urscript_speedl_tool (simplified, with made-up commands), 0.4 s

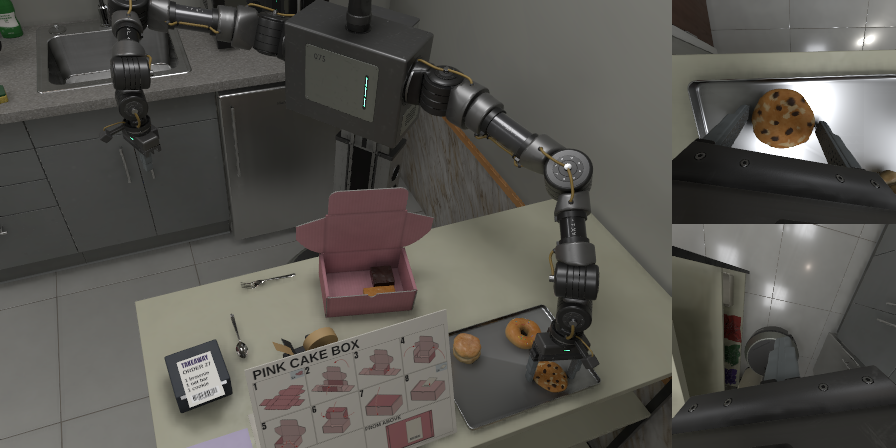R -471 1021 1199, 0 100 0, -71 0 70, 0. L 566 1176 675, 2 98 -19, -100 0 -10, 94. Base. Camera 1194, 3 71 70, 100 -5 0

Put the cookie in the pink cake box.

right: speedl(in_tool([0.000, 0.000, 0.000, 0.00, 0.00, 0.00]), a=5)
right: rq_move(255)
left: speedl(in_tool([0.000, 0.001, -0.001, 0.00, 0.00, 0.00]), a=5)
left: rq_move(52)
set_base([0.000, 0.000, 0.000])
